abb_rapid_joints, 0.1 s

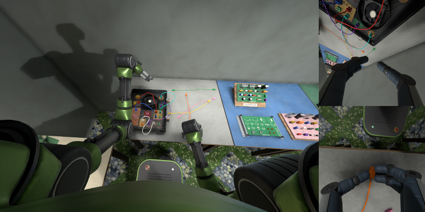R joints -16 -19 123 -35 -103 -91, 348 -191 2, 3 12 -99, -18 98 11, 8, tips 0 -13 130, 12 13 131, -12 11 132. L joints -2 28 105 5 -90 -129, 667 118 251, 18 -56 -81, 84 52 -18, 28, tips 0 21 145, 12 -16 146, -12 -31 147. Torso joints 611. Base. Camera 101 4 802, 52 3 -85, 6 -100 0
T_ROB_R: MoveAbsJ [-16.4,-18.7,122.7,-34.7,-102.7,-90.8], vmax, fine, tool0;
T_ROB_R: g_MoveTo 7.9;
T_ROB_R: Set_thumb [0.0,-12.7,129.6];
T_ROB_R: Set_index [11.5,13.4,130.8];
T_ROB_R: Set_middle [-11.5,11.3,131.7];
T_ROB_L: MoveAbsJ [-1.6,28.0,104.8,4.5,-90.0,-129.1], vmax, fine, tool0;
T_ROB_L: g_MoveTo 27.6;
T_ROB_L: Set_thumb [0.0,20.7,145.4];
T_ROB_L: Set_index [11.5,-16.4,146.0];
T_ROB_L: Set_middle [-11.5,-31.5,146.9];
Set_torso [611.4];
Set_base [0.0,0.0,0.0];

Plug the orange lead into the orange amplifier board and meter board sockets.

T_ROB_R: MoveAbsJ [-16.4,-18.7,122.6,-34.5,-102.6,-90.7], vmax, fine, tool0;
T_ROB_R: g_MoveTo 0.0;
T_ROB_R: Set_thumb [0.0,-8.8,126.6];
T_ROB_R: Set_index [11.5,7.2,128.3];
T_ROB_R: Set_middle [-11.5,7.3,128.6];
T_ROB_L: Set_thumb [0.0,21.1,145.8];
T_ROB_L: Set_index [11.5,-16.3,146.1];
T_ROB_L: Set_middle [-11.5,-31.2,147.0];
Set_base [0.0,-0.1,0.0];
